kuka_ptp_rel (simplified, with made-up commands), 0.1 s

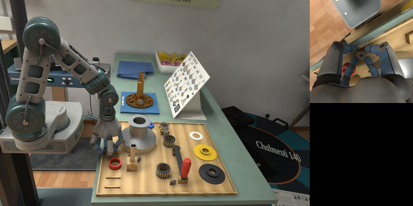R joints 94 -110 9 136 0 34 1, 308 -89 869, 0 0 -100, 96 26 0, 36, tips 0 -29 158, 26 0 158, 0 27 158, -27 0 158. Torso joints 582. Base. Camera 374 -851 1550, 13 86 -50, 99 -9 10

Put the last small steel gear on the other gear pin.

GRIP(27.5)
SET_thumb({thumb_x 0.0, thumb_y 1.4, thumb_z 0.1})
SET_index({index_x -3.1, index_y 0.0, index_z -0.8})
SET_middle({middle_x 0.0, middle_y -3.1, middle_z -0.7})
SET_ring({ring_x 2.5, ring_y 0.0, ring_z -0.7})
